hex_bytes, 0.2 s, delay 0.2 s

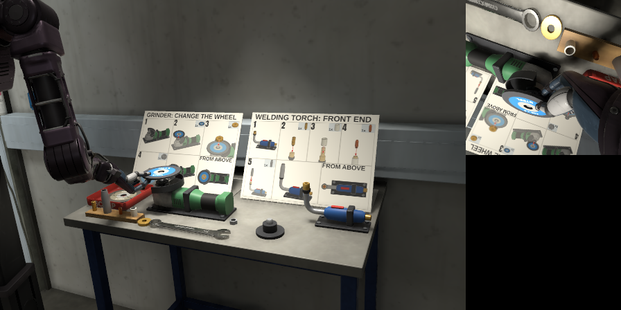R -298 431 1255, 76 -9 65, -3 99 17, 0, tips 12 32 104, 20 43 106, 6 46 104, -8 36 47, -18 35 42. Base. Camera 550, -2 29 96, 100 7 0

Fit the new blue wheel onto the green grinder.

8108607FD800800800FFF8008008007FA7F47F4800800800800800800800800800800800800
